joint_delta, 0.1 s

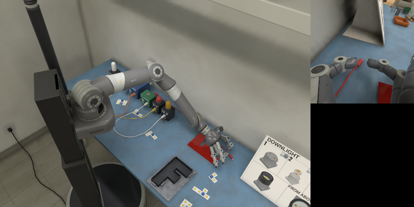R joints -20 93 -40 74 99 -29 78, 774 -274 48, 51 -76 -41, -79 -60 12, 20, tips 0 -23 158, 30 123 159, 0 21 160, -30 125 157. Torso joints 895. Base. Camera 76 -939 1324, 23 67 -71, 94 -33 -1

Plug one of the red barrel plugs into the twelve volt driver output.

R594437630438612443285501t500499500i500502498m500501500r500500500 B500500500
